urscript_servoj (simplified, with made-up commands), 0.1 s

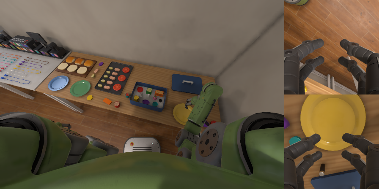R joints 32 -19 46 86 118 150 22, 377 -385 125, 0 0 -100, 44 90 0, 38, tips 19 -27 146, 18 27 146, -18 27 147, -18 -27 146. L joints 71 -18 47 85 118 150 -20, 195 532 124, 0 0 -100, -39 92 0, 28, tips 19 22 146, 18 -22 146, -18 -22 146, -18 21 146. Torso joints 751. Base. Head 0 60. Camera 97 2 820, 50 0 -87, 0 -100 0
right: servoj([0.5660, -0.3252, 0.8085, 1.5058, 2.0566, 2.6249, 0.3767])
right: rq_move(178)
right: set_thumb([0.019, -0.027, 0.146])
right: set_index([0.018, 0.027, 0.146])
right: set_middle([-0.018, 0.027, 0.147])
right: set_ring([-0.018, -0.027, 0.146])
left: servoj([1.2387, -0.3223, 0.8165, 1.4913, 2.0565, 2.6244, -0.3561])
left: rq_move(199)
left: set_thumb([0.019, 0.022, 0.146])
left: set_index([0.018, -0.022, 0.146])
left: set_middle([-0.018, -0.022, 0.146])
left: set_ring([-0.018, 0.021, 0.146])
set_torso([0.751])
set_base([0.000, 0.000, 0.0000])
set_head([0.0014, 1.0519])

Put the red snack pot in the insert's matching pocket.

left: servoj([1.1982, -0.3232, 0.8080, 1.4993, 2.0564, 2.6245, -0.3332])
left: rq_move(195)
left: set_thumb([0.019, 0.023, 0.146])
left: set_index([0.018, -0.023, 0.146])
left: set_middle([-0.018, -0.023, 0.146])
left: set_ring([-0.018, 0.023, 0.146])
